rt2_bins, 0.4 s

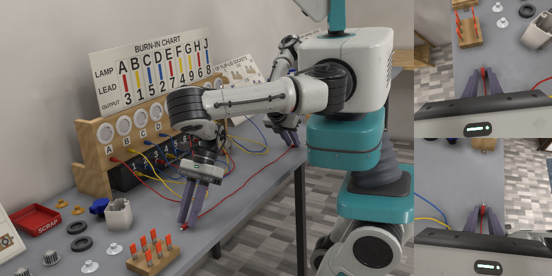R 282 -282 799, -13 -56 -82, -98 21 1, 26. L 408 335 800, 12 56 -82, 98 -21 0, 26. Base. Camera -138 1121 1393, 47 -81 -35, -88 -46 -11

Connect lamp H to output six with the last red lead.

0 128 128 128 128 128 128 255 128 128 128 128 128 128 255 128 128 128
